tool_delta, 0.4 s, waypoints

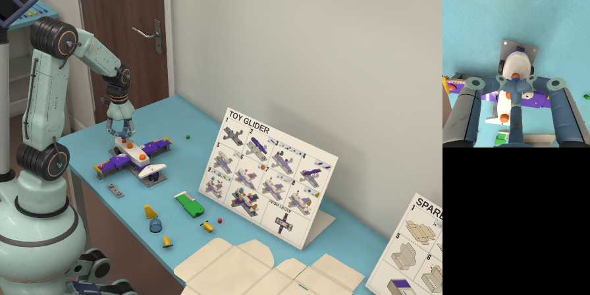R -342 1221 1805, 0 100 0, 93 -1 36, 0, tips 0 -6 130, 5 4 130, -6 3 130. Base. Camera 1300, 0 57 82, 100 0 0

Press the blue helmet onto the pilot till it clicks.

R499499486501499500500t500503497i493495493m509495493 B500500500
